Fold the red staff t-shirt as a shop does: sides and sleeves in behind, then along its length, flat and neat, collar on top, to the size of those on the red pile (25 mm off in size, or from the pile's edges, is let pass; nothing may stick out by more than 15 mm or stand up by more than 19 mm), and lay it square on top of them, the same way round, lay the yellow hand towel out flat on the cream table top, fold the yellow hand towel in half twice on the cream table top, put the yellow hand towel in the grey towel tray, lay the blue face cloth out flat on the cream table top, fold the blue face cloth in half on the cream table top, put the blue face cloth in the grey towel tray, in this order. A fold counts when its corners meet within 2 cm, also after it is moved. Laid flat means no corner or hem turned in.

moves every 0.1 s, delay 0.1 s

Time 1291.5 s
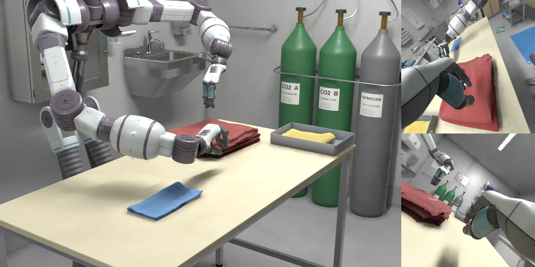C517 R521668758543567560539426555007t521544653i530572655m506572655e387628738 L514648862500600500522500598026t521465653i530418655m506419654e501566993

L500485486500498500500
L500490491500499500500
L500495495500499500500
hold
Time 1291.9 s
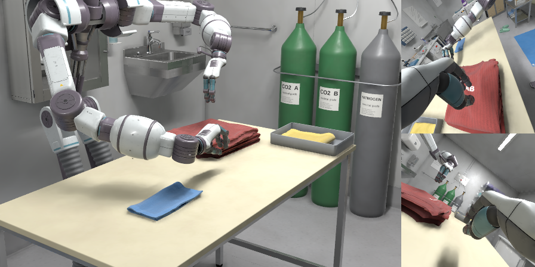C517 R521668758543567560539426555007t521544653i530572655m506572655e387628738 L514643857500600500519500598026t521465653i530418655m506419654e504566990

hold
hold
L502499496
L505498489500501500500e509499489
L508496480500502500500
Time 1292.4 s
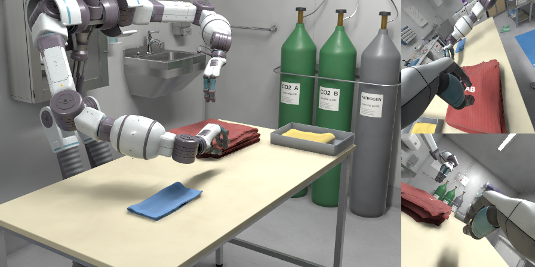C517 R521668758543567560539426555007t521544653i530572655m506572655e387628738 L515642855500600500519500598026t521465653i530418655m506419654e505566988

L511494473500503500500
L512493467500503500500
L515491463500503499500
L515491461500504499500
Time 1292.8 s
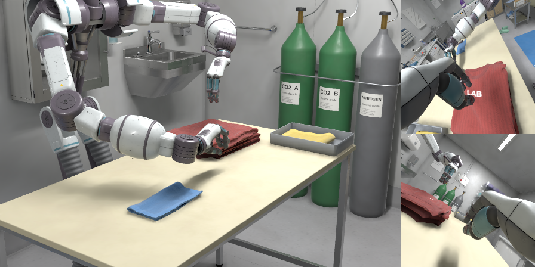C517 R521668758543567560539426555007t521544653i530572655m506572655e387628738 L519640845500600500523500597026t521465653i530418655m506419654e512568980

L515491460500504500500
L514491461500504500500e519502461
L513492463499504499500e516501464
L511493466499504499500e514502466
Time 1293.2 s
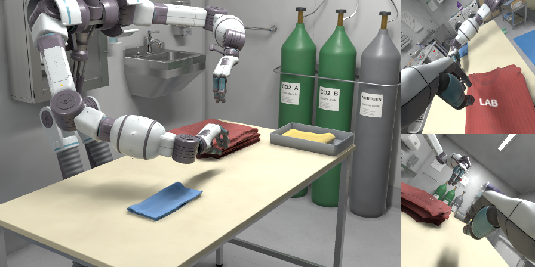C517 R521668758543567560539426555007t521544653i530572655m506572655e387627738 L526635826500600500529500596026t521465653i530418655m506419654e522570959

L510495467500504500500e513503465
L510494465500504500500
L510493463500504499500
L510495464500505499500
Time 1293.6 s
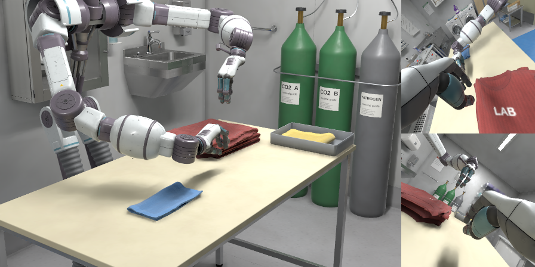C517 R521668758543567560539426555007t521544653i530572655m506572655e387628738 L530633813500600500534500594026t521465653i530418655m506419654e527571947

L509495466500505500500
L508494469499504500500
L506495474499503499500e504498472
L505497481500502499500e503497480
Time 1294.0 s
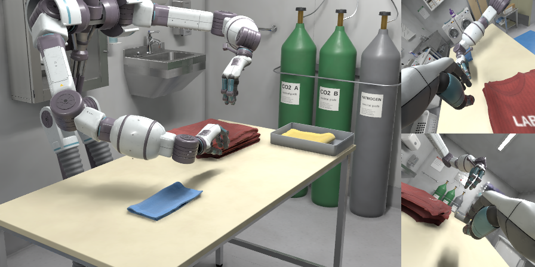C517 R521668758543567560539426555007t521544653i530572655m506572655e387628738 L534631798500600500541500591026t521465653i530418655m506419654e530573931

L503498488500502499500e502498487
L501501495500501500500
hold
hold
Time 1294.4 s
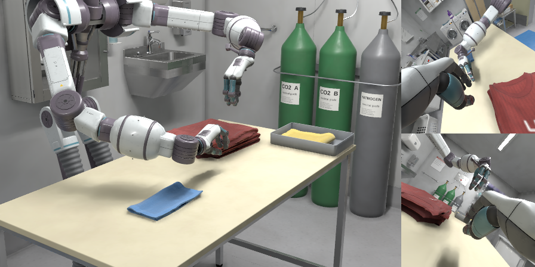C517 R521668758543567560539426555007t521544653i530572655m506572655e387628738 L536630792500600500544500590026t521465653i530418655m506419654e531572924

hold
L502503506
L505507513
L507512523500499500500
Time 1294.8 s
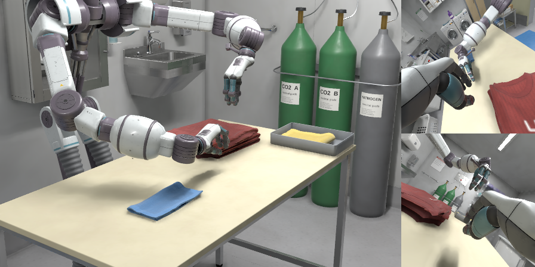C517 R521668758543567560539426555007t521544653i530572655m506572655e387628738 L536630793500600500543500590026t521465653i530418655m506419654e531572925

L509516532500498500500
L512520539e493504534
L513522542500498500500e492504536
L513524542e490505536
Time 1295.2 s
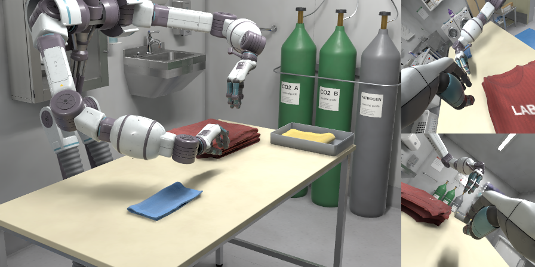C517 R521668758543567560539426555007t521544653i530572655m506572655e387628738 L541638808501600500542500591026t521465653i530418655m506419654e528575941

L512525541500498501500e490506533
L511522536e490504529
L508522532500499500500
L506520526501499500500
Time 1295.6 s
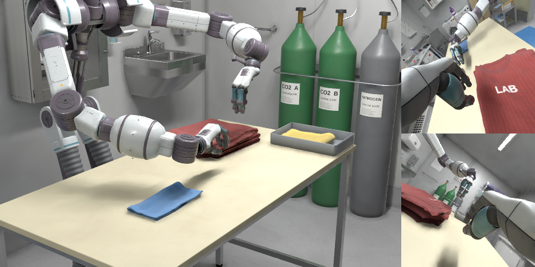C517 R521668758543567560539426555007t521544653i530572655m506572655e387628738 L545647823500600499539501592026t521465653i530418655m506419654e524577951

L504519522501498500500
L503520519
L503520519500499500500
L503520519500499500500
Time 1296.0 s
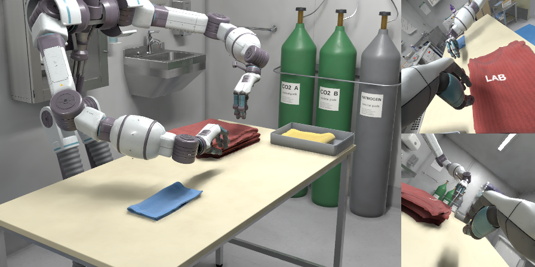C517 R521668758543567560539426555007t521544653i530572655m506572655e387628738 L547656833500600500537500593026t521465653i530418655m506419654e521579959

L502519517500499500500
L502517515500499500500
L501514512e497499507
L501510508
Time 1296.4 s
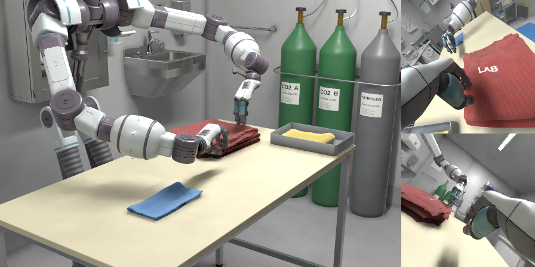C517 R521668758543567560539426555007t521544653i530572655m506572655e387628738 L548664841500600500536500593026t521465653i530418655m506419654e518581963

L501506505500499500500
hold
hold
hold
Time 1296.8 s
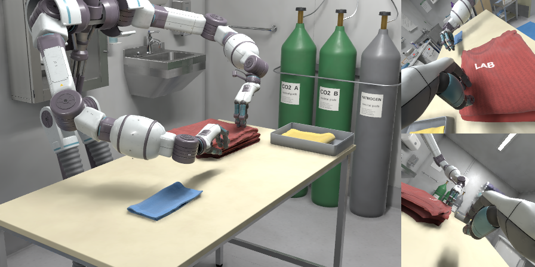C517 R521668758543567560539426555007t521544653i530572655m506572655e387628738 L548667844500600500535500594026t521465653i530418655m506419654e518581965

L500501500
L500502500
L500504500
L500505500
